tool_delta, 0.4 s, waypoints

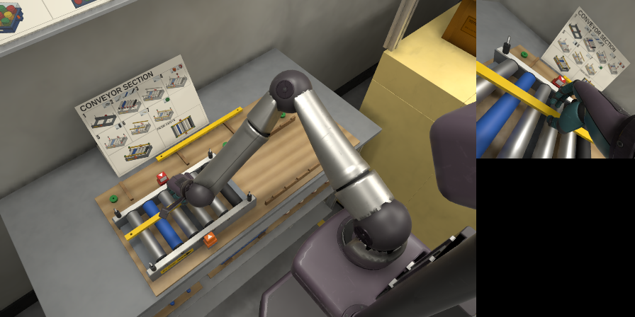R -199 1015 523, -4 100 4, -63 -6 78, 23, tips 15 27 124, 24 66 126, 7 66 125, -10 40 66, -21 40 60. Base. Camera 1130, -1 83 56, 100 1 0

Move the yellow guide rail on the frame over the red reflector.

R501499515500500500499t500500500i500500500m500500500r500500500l500500499 B500500500
